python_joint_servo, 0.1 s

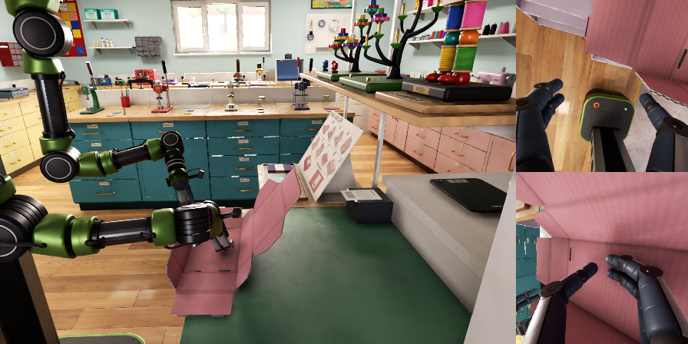R joints -8 9 82 71 -77 75, 568 16 27, 28 50 -82, 17 -86 -47, 12, tips 0 -15 146, 12 14 146, -12 14 146. L joints 16 -11 112 48 -96 85, 429 219 12, 20 -8 -98, 12 -99 11, 110, tips 0 64 145, 12 -63 146, -12 -63 146. Torso joints 629. Base. Camera 642 -750 514, 2 94 -35, 100 -3 -1
right.servo_j([-0.142, 0.165, 1.423, 1.231, -1.337, 1.311])
right.gripper.move(0.012)
right.move_thumb(0.000, -0.015, 0.146)
right.move_index(0.012, 0.014, 0.146)
right.move_middle(-0.012, 0.014, 0.146)
left.servo_j([0.283, -0.193, 1.951, 0.831, -1.673, 1.480])
left.gripper.move(0.110)
left.move_thumb(0.000, 0.064, 0.145)
left.move_index(0.012, -0.063, 0.146)
left.move_middle(-0.012, -0.063, 0.146)
torso.move(0.629)
base.move(0.000, 0.000, 0.000)

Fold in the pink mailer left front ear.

right.servo_j([-0.142, 0.162, 1.393, 1.238, -1.329, 1.286])
right.gripper.move(0.029)
right.move_thumb(0.000, -0.015, 0.145)
right.move_index(0.012, 0.014, 0.147)
right.move_middle(-0.012, 0.047, 0.152)
left.servo_j([0.269, -0.088, 1.874, 0.827, -1.717, 1.467])
left.gripper.move(0.109)
torso.move(0.628)
